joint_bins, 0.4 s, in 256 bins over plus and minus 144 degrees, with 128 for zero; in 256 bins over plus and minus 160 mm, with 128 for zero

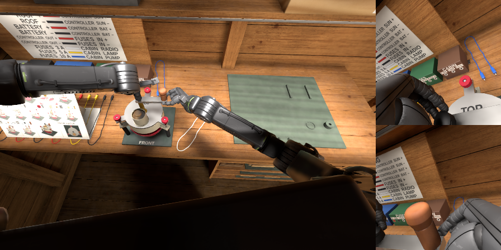R joints 26 27 -51 100 16 -31 93, 541 19 1053, 16 85 -50, 98 -19 0, 9, tips 13 25 104, 13 55 105, 5 38 52, -9 36 47, -18 35 43. L joints 92 32 -115 102 47 -70 104, 558 121 1076, 0 -1 -100, -95 -30 1, 21, tips 12 -22 105, 21 -55 106, 5 -55 106, -8 -34 56, -18 -33 50. Torso joints 915. Base. Camera 121 -11 1568, 49 -7 -87, -15 -99 0

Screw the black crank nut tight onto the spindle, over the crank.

128 128 128 128 128 128 128 0 128 128 128 128 128 128 128 128 128 128 128 128 128 128 128 133 134 122 129 129 155 98 12 129 120 125 127 131 126 128 130 126 128 128 126 128 128 127 128 128 128 128
